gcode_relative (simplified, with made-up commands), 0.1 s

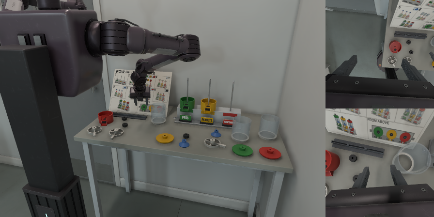R 515 -122 1002, 49 16 -86, 31 -95 0, 52. L 559 249 1259, 0 0 -100, 0 -100 0, 110. Base. Camera -627 -586 1491, 88 26 -39, 28 -96 -2

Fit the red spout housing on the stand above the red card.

T1 G91 G1 X-8.1 Y22.6 Z-4.5
